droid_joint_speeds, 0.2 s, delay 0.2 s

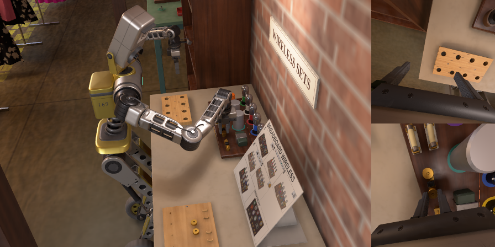R joints 65 27 -66 89 -109 97 145, 478 -102 62, 0 8 -100, 100 1 0, 22. L joints 107 93 -90 128 -80 103 -143, 290 370 192, 0 0 -100, 0 -100 0, 110. Torso joints 375. Base. Camera 242 -1636 1216, 3 82 -58, 99 -9 -7

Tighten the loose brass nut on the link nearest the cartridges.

[-0.01, 0.01, 0.01, 0.00, 0.01, -0.01, -0.02, 0.66, 0.00, 0.00, 0.00, 0.00, 0.00, 0.00, 0.00, 0.00, 0.000, 0.000, 0.000, 0.00]
